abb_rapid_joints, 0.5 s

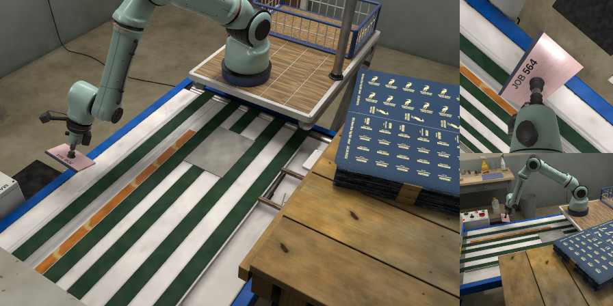R joints 14 51 -4 105 -23 -1 -133, 851 -316 81, 38 -17 -91, -62 -78 -12, 0. Camera 1451 590 995, -64 -38 -67, -53 85 2
MoveAbsJ [13.7,51.4,-4.5,104.8,-23.1,-0.7,-132.6], vmax, fine, tool0;
g_MoveTo 0.0;

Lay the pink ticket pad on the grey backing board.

MoveAbsJ [10.8,49.8,-7.0,108.8,-21.4,-4.0,-132.3], vmax, fine, tool0;
